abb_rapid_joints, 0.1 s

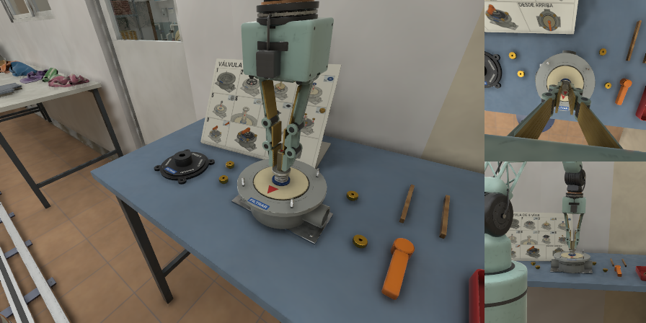R joints 25 34 116 0 29 -25, 640 -285 148, 0 0 -100, 0 -100 0, 17. Torso joints 157. Base. Camera 276 -490 406, 64 55 -54, 62 -78 -6
MoveAbsJ [25.0,34.4,116.3,-0.2,29.2,-25.0], vmax, fine, tool0;
g_MoveTo 16.7;
Set_torso [156.7];
Set_base [0.0,0.0,0.0];

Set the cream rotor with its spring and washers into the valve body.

MoveAbsJ [25.0,34.5,116.3,-0.2,29.2,-25.5], vmax, fine, tool0;
g_MoveTo 40.0;
Set_base [0.0,0.1,0.0];
